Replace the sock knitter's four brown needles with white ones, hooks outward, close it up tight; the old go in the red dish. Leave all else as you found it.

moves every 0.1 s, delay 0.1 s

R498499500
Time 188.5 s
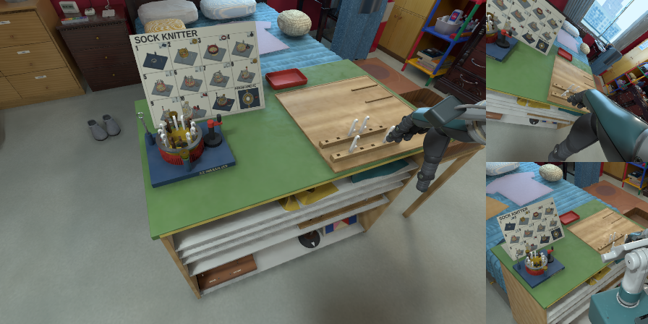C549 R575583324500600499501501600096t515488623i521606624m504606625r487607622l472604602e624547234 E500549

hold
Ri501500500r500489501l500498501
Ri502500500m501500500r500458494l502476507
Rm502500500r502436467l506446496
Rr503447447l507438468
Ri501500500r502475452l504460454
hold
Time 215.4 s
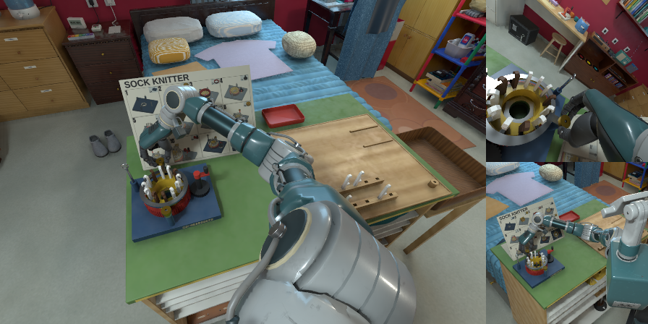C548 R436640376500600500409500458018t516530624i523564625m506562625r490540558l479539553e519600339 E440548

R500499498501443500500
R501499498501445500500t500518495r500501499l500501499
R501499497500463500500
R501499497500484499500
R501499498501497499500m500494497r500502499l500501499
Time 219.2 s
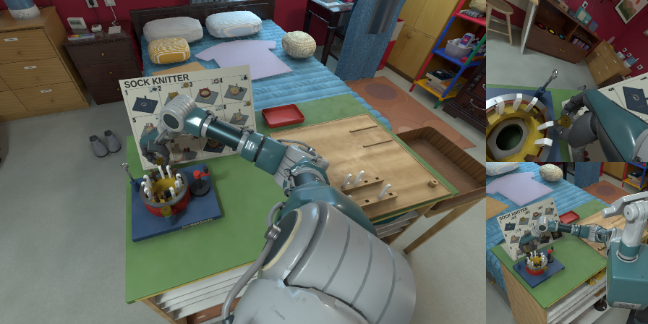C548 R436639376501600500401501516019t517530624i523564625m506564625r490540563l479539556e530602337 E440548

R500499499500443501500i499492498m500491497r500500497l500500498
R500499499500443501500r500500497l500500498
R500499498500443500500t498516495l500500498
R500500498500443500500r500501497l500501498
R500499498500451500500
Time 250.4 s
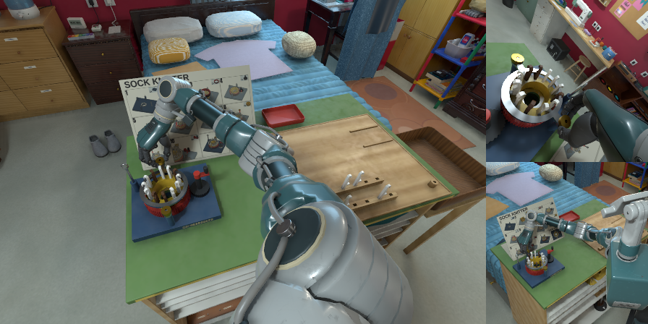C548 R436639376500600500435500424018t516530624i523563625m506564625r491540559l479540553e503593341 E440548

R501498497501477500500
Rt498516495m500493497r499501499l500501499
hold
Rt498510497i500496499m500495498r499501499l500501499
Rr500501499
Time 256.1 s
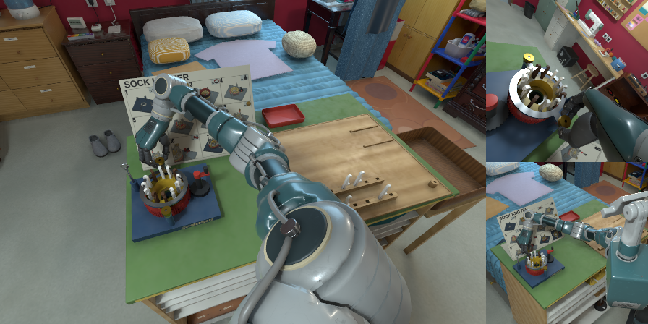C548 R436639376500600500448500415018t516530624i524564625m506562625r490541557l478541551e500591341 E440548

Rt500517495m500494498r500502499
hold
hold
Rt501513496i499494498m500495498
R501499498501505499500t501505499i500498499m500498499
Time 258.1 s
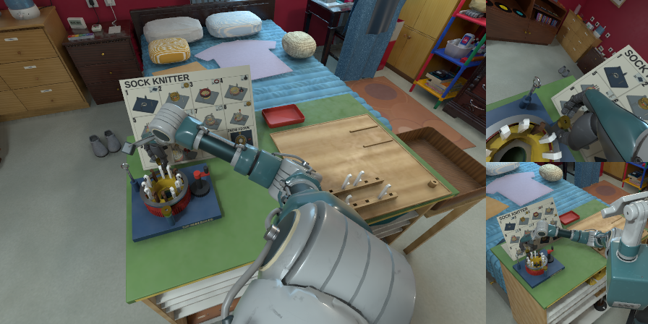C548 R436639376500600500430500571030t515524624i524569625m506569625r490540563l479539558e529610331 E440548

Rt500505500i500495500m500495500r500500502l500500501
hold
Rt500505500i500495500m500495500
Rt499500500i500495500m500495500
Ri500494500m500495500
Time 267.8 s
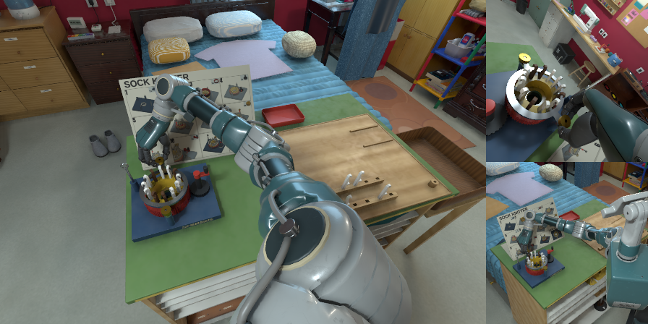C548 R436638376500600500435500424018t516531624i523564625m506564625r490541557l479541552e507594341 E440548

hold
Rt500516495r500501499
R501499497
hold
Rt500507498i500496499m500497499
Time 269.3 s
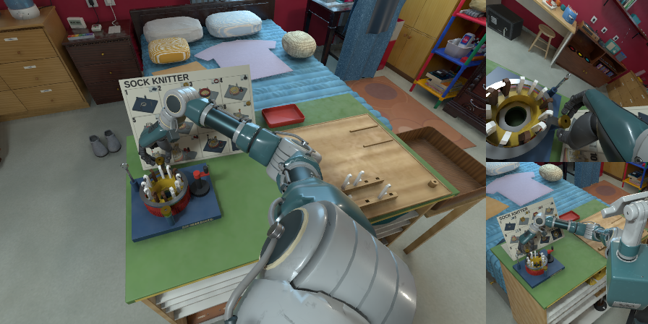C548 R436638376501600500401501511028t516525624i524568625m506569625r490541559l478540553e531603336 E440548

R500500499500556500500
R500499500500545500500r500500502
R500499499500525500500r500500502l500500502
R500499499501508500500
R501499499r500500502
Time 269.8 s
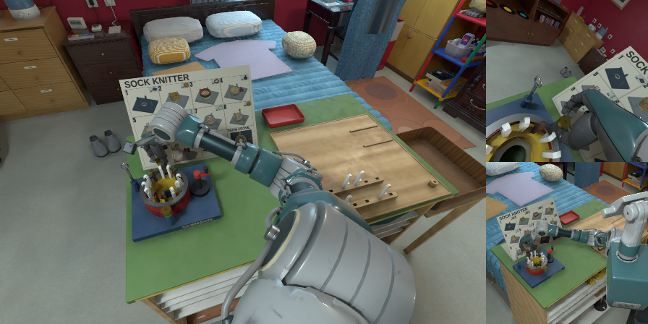C548 R436638376500600499429500571030t515524624i524569625m506569625r490540564l479540558e529609332 E440548

Rl500500501
hold
hold
Rt500505500i500496500m501496500
hold
Rt500505500m500496500
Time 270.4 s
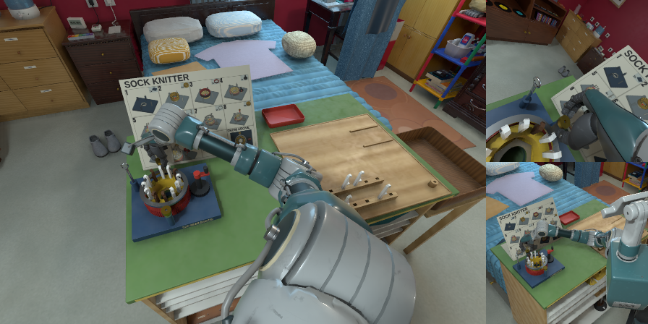C548 R436638376500600500430500571024t515527624i524566625m507566625r490540566l478539560e529609331 E440548

Rt500505500i500496500m500495500
Rt500499500i500496500m500498500
Rt500501500i500501500m500499500
Rt500507498i499499500m500498499r500500499l500500499
Rt501514496i499497499m499496498r500500497l501500497
Rt501516495i499494498m499494497
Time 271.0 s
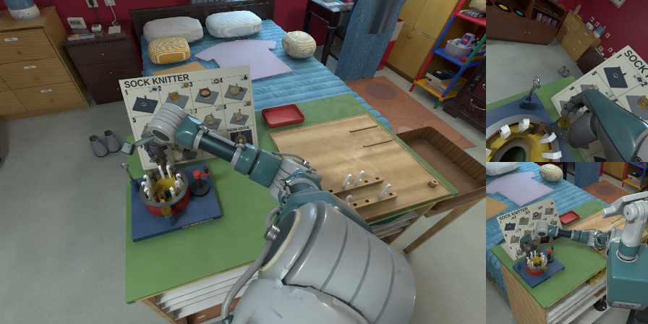C548 R436638376500600500430500571022t515528625i524565625m506565626r490540566l478539560e529609331 E440548

Rt501514496m500493497r500500497
Ri499493498m500492497r500500497l501500498
R500498499l500500498
R500497499r500500497l500500498
R500496499t501514496r500500497l500500498
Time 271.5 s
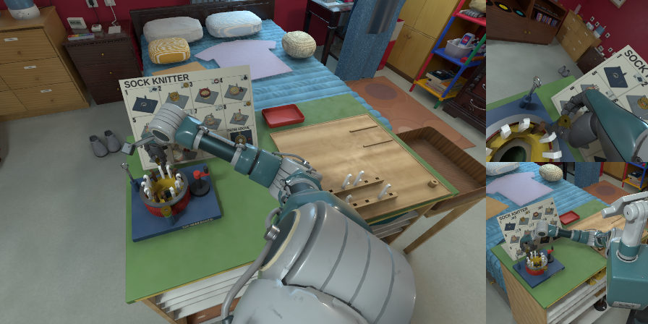C548 R436638376500600500430500571019t515530624i523564625m506564625r491540561l479539555e529609331 E440548

hold
Rm500493498r500501497l500501498
hold
hold
R500496499r499501499l500501499
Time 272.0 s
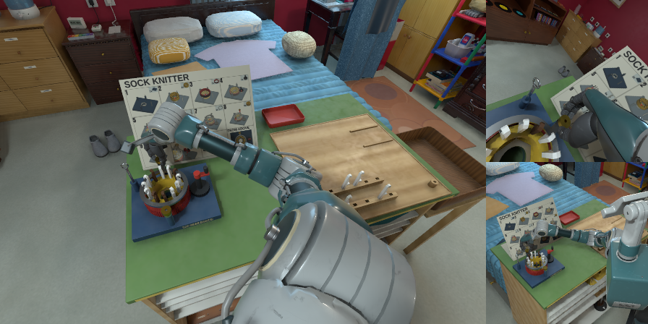C548 R436638376500600500430500571019t515530624i523564625m506564625r491541558l479540553e529609332 E440548

R500493499
R500490498
R501489498m500493497r500501499l500501499
hold
hold
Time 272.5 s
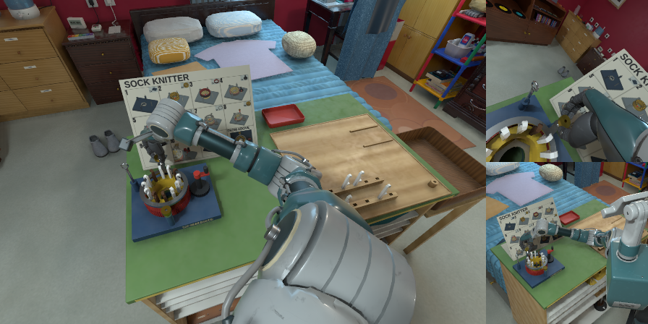C548 R436635376500600500430500571019t515530624i523564625m506564625r490542557l478541552e529608332 E440548

R500499499
hold
hold
R500485498
R500469498
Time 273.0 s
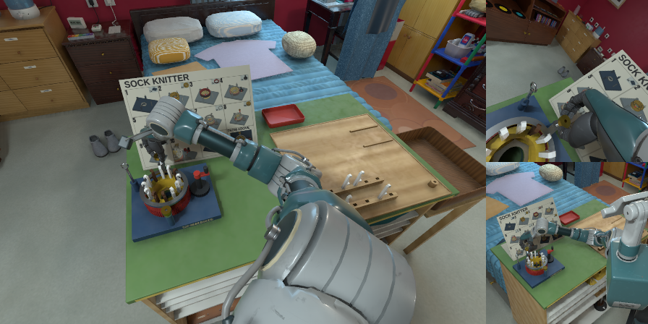C548 R436634376500600500430500571019t515530624i523564625m506564625r490542556l478542551e529607333 E440548

R500456499500500500500
R501454498
R501459499
R501469498
R500483498
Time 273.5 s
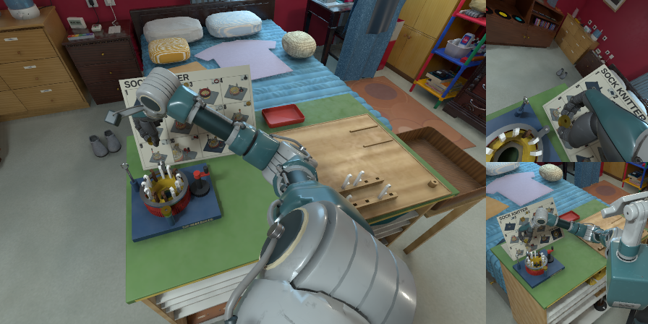C548 R436615376500600500430500571019t515530624i523564625m506564625r490542556l478542551e525602337 E440548

hold
hold
hold
R501499499 B500501497
B500503489
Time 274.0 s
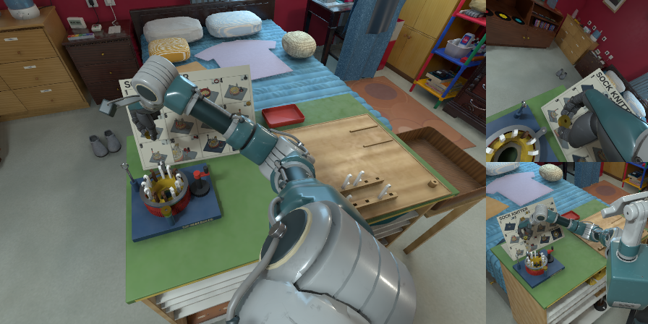C548 R436611376500600500430500571019t515530624i523564625m506564625r490542556l478542551e524600338 E440548

B501506477
B501509464
B502512452
B502515442
B503517433
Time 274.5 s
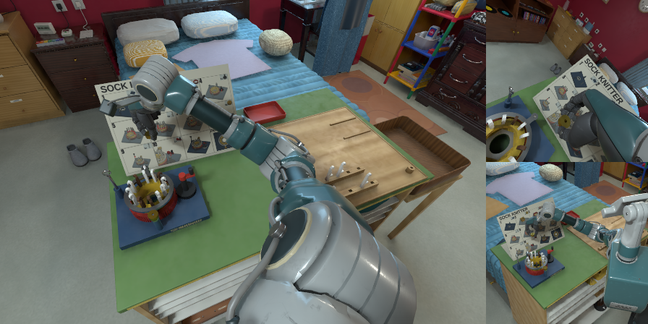C548 R436611376500600500430500571019t515530624i523564625m506564625r490542556l478542551e522600339 E440548

B503519426
B504520421
B504521417
B504522416
B503521416
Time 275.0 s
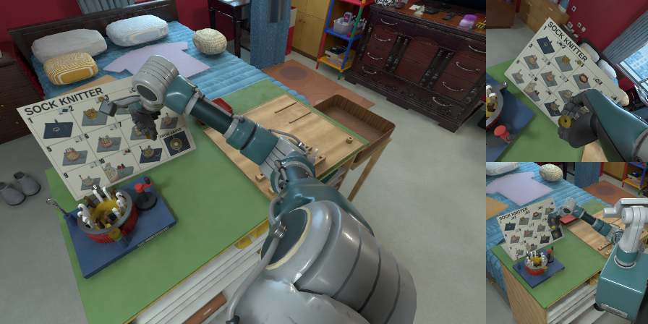C548 R436611376500600500430500571019t515530624i523564625m506564625r490542556l478542551e524600338 E440548

B503521419
B503519423
B503518430
Rt500513496m499492497r500501500 B503516438
B502514448
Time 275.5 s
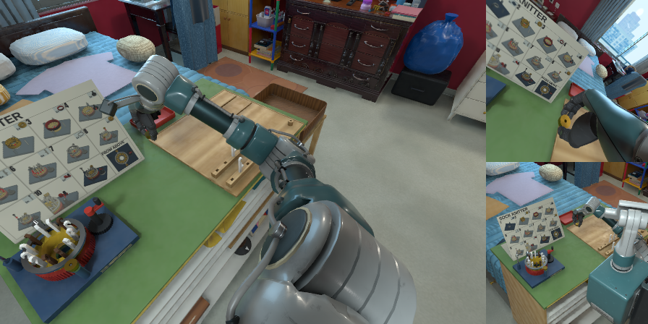C548 R436611376500600500430500571019t515530624i523564625m506564625r490542556l478542551e524600338 E440548

B502510458
B501507470
B501504483
hold
hold
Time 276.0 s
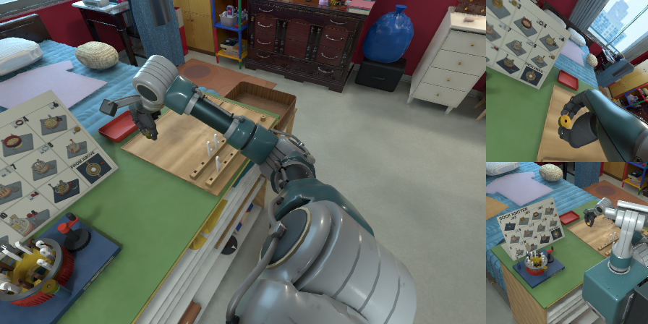C548 R436611376500600500430500571019t514530624i523564625m505564625r490543556l478542551e524600338 E440548

hold
hold
hold
E507500
E529499
E562499
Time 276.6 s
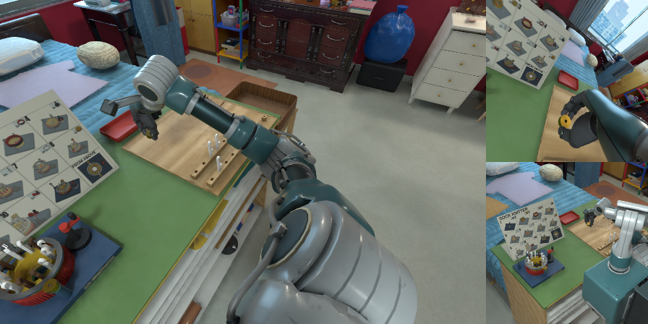C548 R440611378500600500432500573019t514530624i523564625m505564625r490543556l478542551e527600338 E441548

E595498
E617498
E622498
E607499
E574499
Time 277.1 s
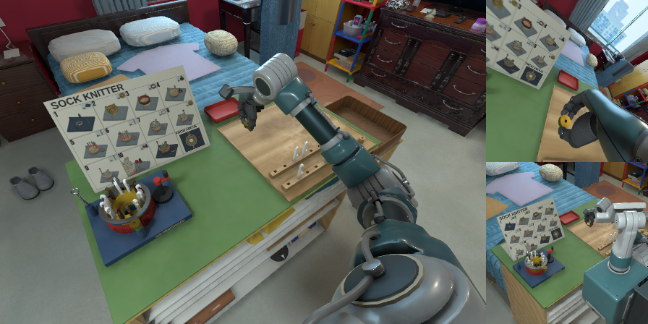C548 R514612389500600500473500596019t514530624i523564625m505564625r490543556l478542551e573600313 E469547

hold
hold
hold
hold
hold
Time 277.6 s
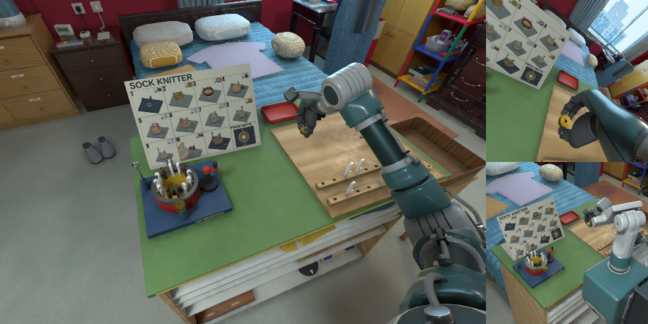C548 R545612383500600500492500600019t514530624i523564625m505564625r490543556l478542551e588600297 E480547

hold
R488509494500491500500
R476519489500481500500
R465529484500472500500
R460533482501468500500
R456537481501465500500
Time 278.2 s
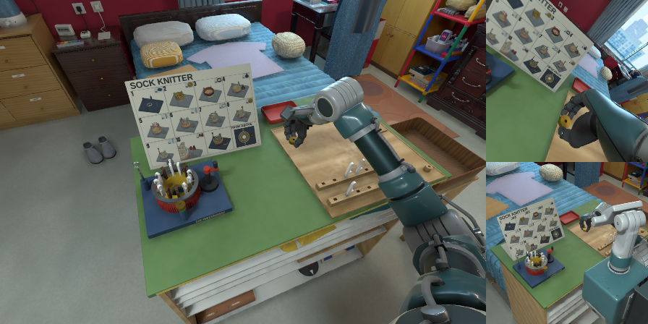C548 R535620379500600499465501594019t514530624i523564625m505564625r490543556l478542551e588603295 E480547

R455538480501464500500
R455537481500464500500
R457538481500466500500
R467538486500474501500
R479539490500484501500
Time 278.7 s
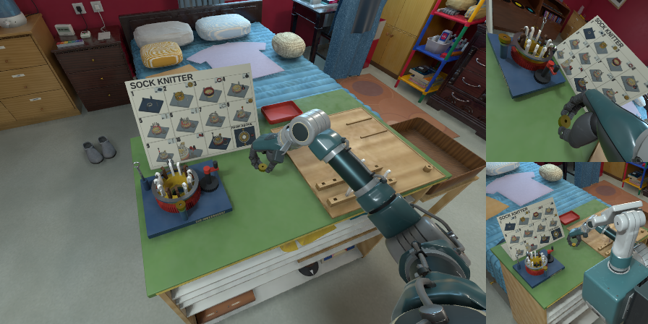C548 R512641369500600500416500555019t514530624i523564625m505564625r490543556l478542551e581610294 E480547

R491537495500493500500
R496534497
R499528499
R500521499
R500511499
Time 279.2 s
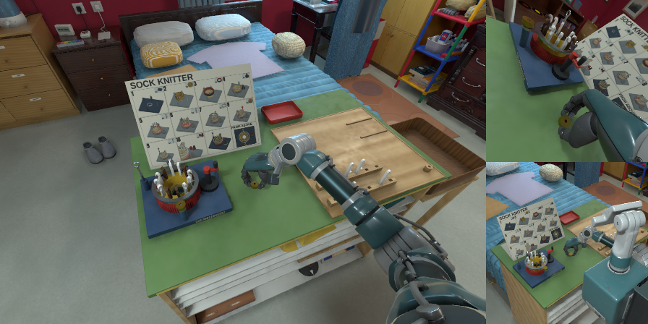C548 R510657368500600499413500549019t514530624i523564625m505564625r490543556l478542551e577615292 E480547

hold
hold
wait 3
R500498500
hold
hold
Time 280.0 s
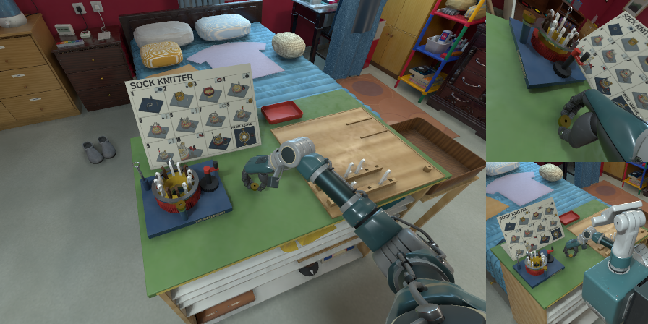C548 R510658368500600500413500549019t514530624i523564625m505564625r490543556l478542551e577615291 E480547

hold
R499501499
R499503499
R499504499
R500504499
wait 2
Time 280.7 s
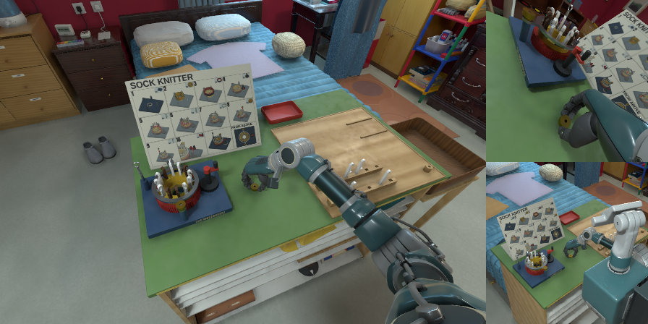C548 R510660369500600500413500549019t514530624i523564625m505564625r490543556l478542551e577615291 E480547

hold
R499500499
hold
R499501499
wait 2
R499502499t501510498i499495499m501494498
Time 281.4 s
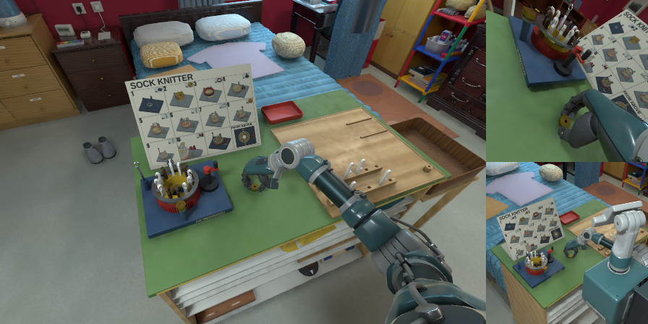C547 R510660369500600500413500549019t514529624i523563625m506564625r490543556l478542551e577616292 E480547

Rt500503499i500498499m500498499
Rt500499500i500501500m500501500
R500502498t500499500i500502500m499502500
Rt500499500i500503500m500502500
Rt500498500i500503500m500502500
Rt500495500i500504500m500504500
Rt500494500m500504500
Rt500493500i500501500m500502500
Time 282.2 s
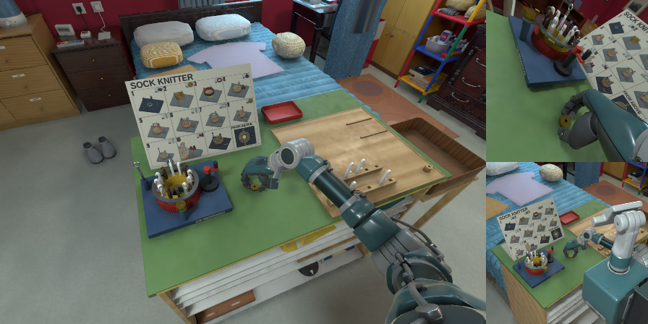C547 R510660369500600500413500549024t514529624i524568625m505567625r490543556l478542551e577616291 E480547

hold
R500498498t500495501
R500486498t500496501
R498470497t500498501
R490457494t501501500i500501500m500501500r500499502l501498502
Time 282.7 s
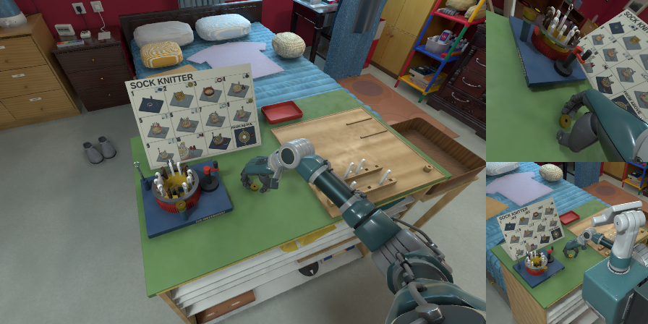C548 R510657368500600500413500549033t514521624i523569625m505569625r490543556l478542551e578614292 E480547

R480455488t501503500r500498506l500499503
R467460480m501501500r500499504l501498506
R457466475500499500500r500499503l500499503
R451471471r500500502l501498503
R451472471i500501500l500499503
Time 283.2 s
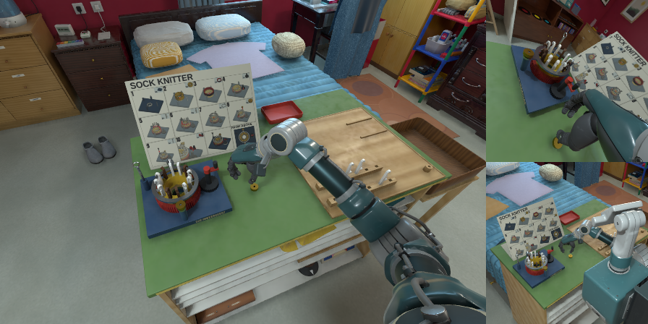C548 R498639362500600500413500549031t515523624i524570625m506570625r490541561l479540556e575613296 E480547

R451472471r500500502e467506513
R451472471r500500502
R450473471500499500500l500500501
R451474471r500500502
R454480472
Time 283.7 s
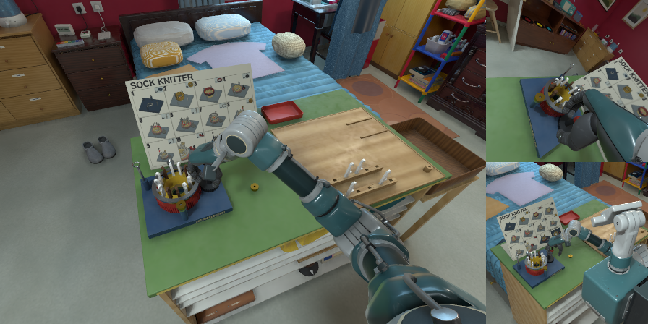C548 R471624347500600500412500548032t515524624i524570625m506570625r490541564l478539559e555615305 E480547

R459489475
R474505484r500499501
R489517493
R499517498
hold
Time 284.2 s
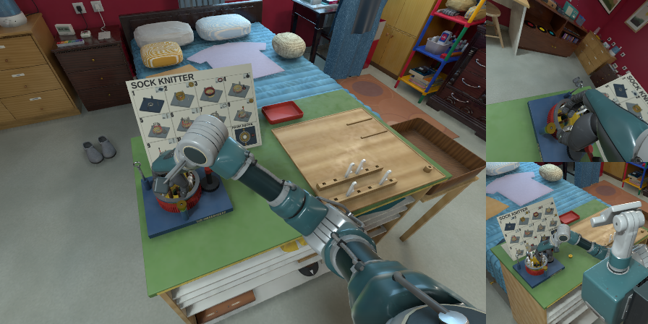C548 R458623339501600500412501548032t515524624i524570625m506570625r490540566l478539559e546616305 E480547

hold
hold
hold
R499511498
R499522498
R500528498
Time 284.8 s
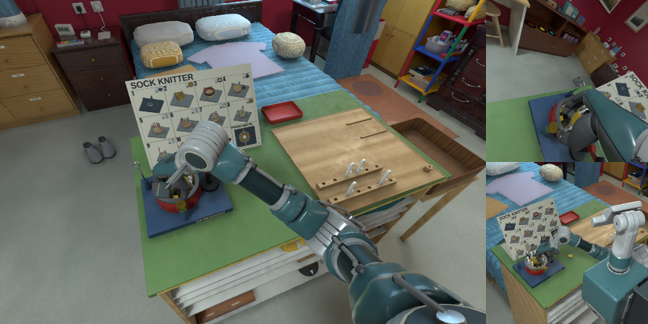C548 R458628339500600500412500548032t515524624i524570625m506570625r490540566l478539559e547618303 E480547

R500525499
R500522499
R500519499
R500511499
R499504499
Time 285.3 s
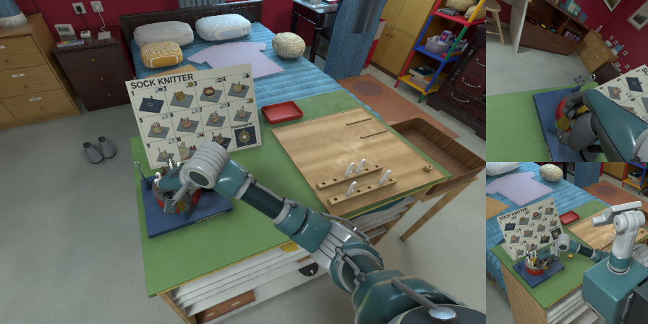C548 R458639339500600500412500548032t515524624i524570625m506570625r490540566l478539559e550621299 E480547

hold
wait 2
R500499500t500502500i500499500m500498500
Rt500505500i500497500m500496500
R501499500
Rt500504500i500497500m500496500
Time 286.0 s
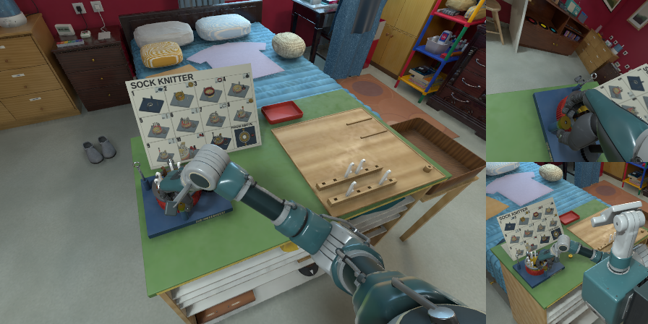C548 R458640339500600500412500548027t515526624i524569625m506567625r490540566l478539559e550621299 E480547

Rt500499500i500497500m500496500
R499499499500496500500i500497501m500496501
R499500499500477500500i500497501m500496501
R499500499500456500500i500496500m500501500e504482519
R500500499500444500500i500494500
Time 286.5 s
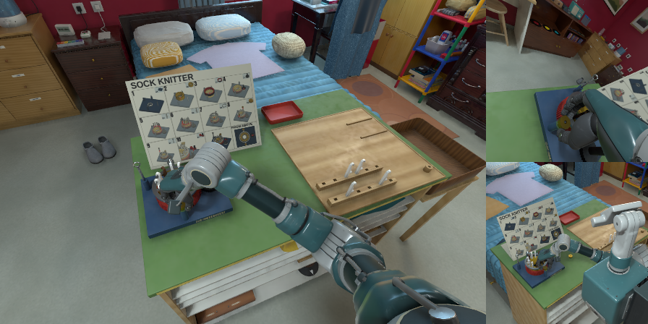C547 R458640339500600500407500538024t515525625i524565626m506563626r490540566l478539559e551620301 E480547

R499499498500445500500t500501500i500497499m500499499
R499498499500463501500t501514497i499492498m500491498r500500499l501501499
R500499499500484501500t502527491i498487495m499485494r500500497l501501498
R500499498t503536485i497483493m499483492l501501497
Rt502527490i498487495m499487494r500500497
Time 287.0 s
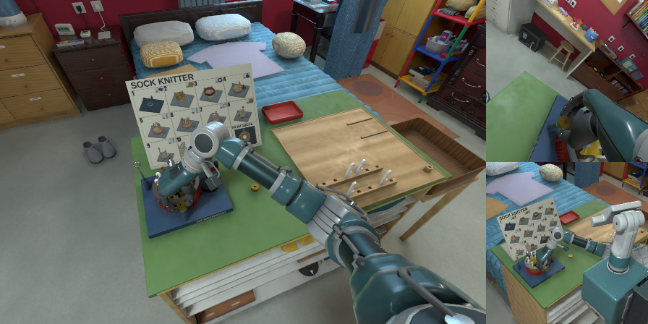C548 R458640339500600500405500469018t516528624i524562625m506561625r490540564l479540558e548612309 E480547

Rt501523492i498488496m499488495r500500497l500500498
Rr500500497l500500498
R500499499500496500500t500522493i498489496r500500497l500500498
R500499499500479499500t500519494i498490497m500489496r500500497l500501498
R500500499500459499500t500517495i498491497m500490496l500501498
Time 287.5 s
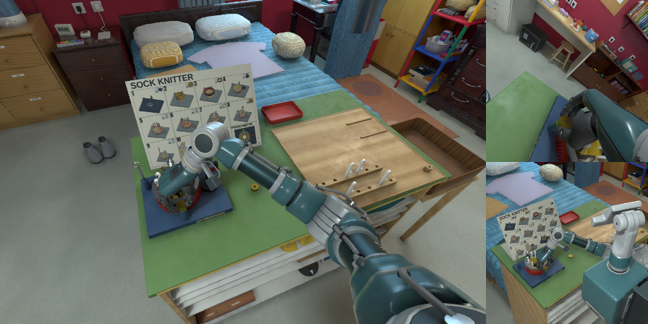C548 R458640339499600500406499465018t516529624i524561625m505561625r491540560l479540554e546610311 E480547

R499500499500448499500t500517495r500501498l500501498
R500499499500445500500i499491497l500501498
R500499498500445500500t499518494r499501498e457470517
R500500498500448500500e463462518
R500499499501466499500
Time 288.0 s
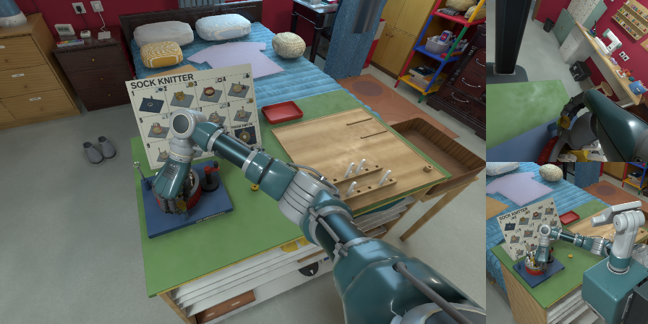C548 R458640339499600499460499409018t516528624i524562625m505561625r490541557l478541552e531600318 E480547

R500499499t499518495i499492497m501492496r500502499l500500499
hold
R500499499500500500500t498514496i499493498m500493497
Rt498511497i499495498m499493497
hold
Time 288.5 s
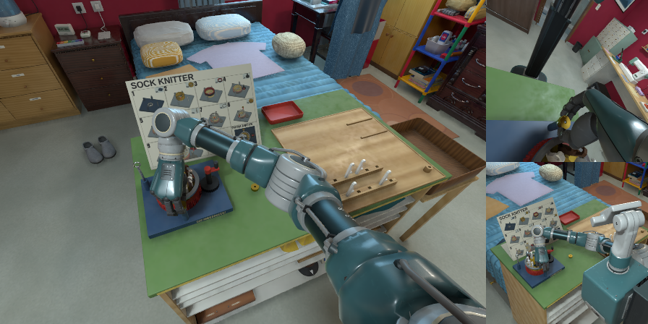C548 R459640339500600500489500401019t515528624i524561625m507562625r490543556l478542551e525593321 E480547

Rt500505499i499497499m500496499e500496502
Rt501500500i500499500m501500500
R499499499500512500500t501499500i500501500m501501500e512496504
R499499499500533500500t500499500i500501500m500502500
R501499499500550500500t500499500i500502500m500502500
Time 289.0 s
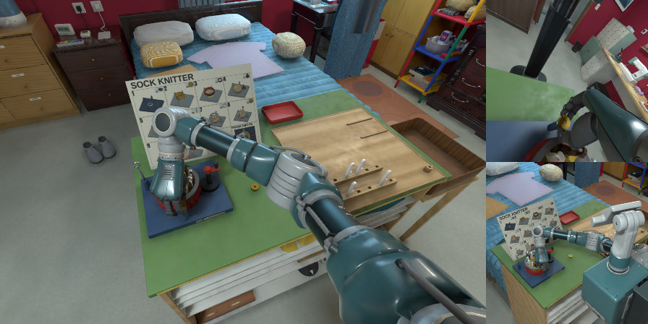C548 R458639339500600500484499401022t515526624i524562625m507563626r490543556l478542551e527592322 E480547

R501500499500556500500t500498500i500502500m500502500
R500500499500557501500t500497500i500506500m500505500r500499504l500499503
R499500499500557501500t500499500i499505500
R499500498500557501500r500498507l501498506
R499499498500556501500l501499503
